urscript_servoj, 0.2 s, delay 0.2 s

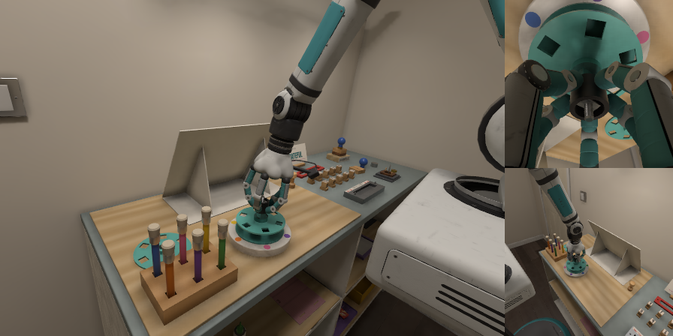R joints -1 21 132 22 22 -91, 469 44 112, 11 14 -98, 29 94 17, 30, tips 0 -23 146, 22 -7 146, 13 18 146, -13 19 147, -22 -7 146. Torso joints 779. Base. Camera 111 480 420, 64 -69 -35, -71 -70 8
servoj([-0.0228, 0.3634, 2.3067, 0.3798, 0.3789, -1.5874])
rq_move(207)
set_thumb([0.000, -0.023, 0.146])
set_index([0.022, -0.007, 0.146])
set_middle([0.013, 0.018, 0.146])
set_ring([-0.013, 0.019, 0.147])
set_little([-0.022, -0.007, 0.146])
set_torso([0.779])
set_base([0.000, 0.000, 0.0000])

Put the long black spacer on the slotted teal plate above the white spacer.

servoj([-0.0232, 0.4098, 2.3018, 0.4248, 0.3399, -1.6343])
rq_move(231)
set_thumb([0.000, -0.010, 0.139])
set_index([0.001, 0.001, 0.134])
set_middle([0.002, 0.000, 0.134])
set_ring([-0.001, 0.001, 0.135])
set_little([-0.001, 0.000, 0.134])
set_base([0.000, 0.000, 0.0001])
